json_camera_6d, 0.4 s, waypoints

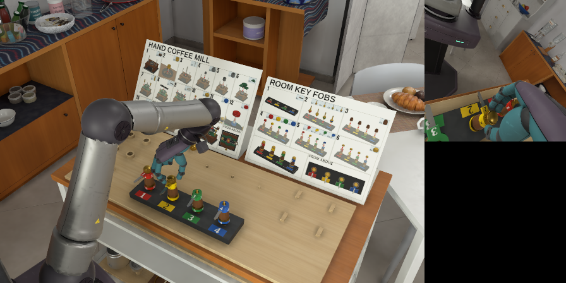R -121 104 1232, 2 78 62, -99 11 -11, 29, tips 14 25 124, 24 69 125, 7 69 125, -10 40 66, -21 39 60. Base. Camera 1783, -1 -79 -61
{"arm": {"position": [-0.121, 0.104, 1.232], "rotation": [0.159, 0.611, -0.776, -0.987, 0.111, -0.115], "gripper": 0.029, "thumb": [0.014, 0.025, 0.124], "index": [0.024, 0.069, 0.125], "middle": [0.007, 0.069, 0.125], "ring": [-0.010, 0.040, 0.066], "little": [-0.021, 0.039, 0.060]}, "base": [0.000, 0.000, 0.000]}

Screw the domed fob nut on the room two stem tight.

{"arm": {"position": [-0.120, 0.104, 1.232], "rotation": [0.817, 0.346, -0.462, -0.577, 0.505, -0.642], "gripper": 0.028, "thumb": [0.014, 0.024, 0.124], "index": [0.024, 0.068, 0.125], "middle": [0.006, 0.068, 0.125], "ring": [-0.010, 0.040, 0.066], "little": [-0.021, 0.039, 0.059]}, "base": [0.000, 0.000, 0.000]}
